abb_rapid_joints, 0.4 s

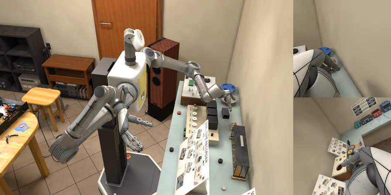R joints -45 66 109 144 -106 105 -49, 258 -532 551, 92 -9 -39, -16 -97 -16, 104, tips 9 -10 133, 25 112 135, 7 113 135, -11 113 131. L joints 56 37 -65 105 21 -114 156, 706 194 213, 54 -5 -84, -13 -99 -3, 74, tips 9 10 133, 16 -112 134, 6 -47 81, -11 -43 71. Torso joints 793. Base. Camera 420 -1241 1305, -17 77 -61, 98 21 -1
T_ROB_R: MoveAbsJ [-44.8,65.9,108.5,143.9,-105.8,104.6,-49.4], vmax, fine, tool0;
T_ROB_R: g_MoveTo 103.7;
T_ROB_R: Set_thumb [8.8,-10.0,133.1];
T_ROB_R: Set_index [24.9,112.2,134.9];
T_ROB_R: Set_middle [6.5,112.7,135.3];
T_ROB_R: Set_ring [-11.4,113.1,131.4];
T_ROB_L: MoveAbsJ [55.8,37.1,-64.7,104.6,20.8,-114.2,156.5], vmax, fine, tool0;
T_ROB_L: g_MoveTo 73.7;
T_ROB_L: Set_thumb [8.7,10.1,133.0];
T_ROB_L: Set_index [16.5,-112.1,134.3];
T_ROB_L: Set_middle [6.4,-47.4,80.8];
T_ROB_L: Set_ring [-10.8,-43.2,71.3];
Set_torso [792.9];
Set_base [0.0,0.0,0.0];

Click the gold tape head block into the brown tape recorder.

T_ROB_R: MoveAbsJ [-44.7,65.7,108.4,143.9,-105.9,104.6,-49.4], vmax, fine, tool0;
T_ROB_L: MoveAbsJ [55.8,36.6,-64.5,103.2,21.8,-113.6,155.6], vmax, fine, tool0;
T_ROB_L: g_MoveTo 67.6;
T_ROB_L: Set_thumb [9.8,4.1,134.0];
T_ROB_L: Set_index [16.5,-108.1,135.3];
T_ROB_L: Set_middle [6.5,-47.4,80.7];
T_ROB_L: Set_ring [-10.9,-43.3,71.7];
Set_base [0.1,-0.1,0.0];
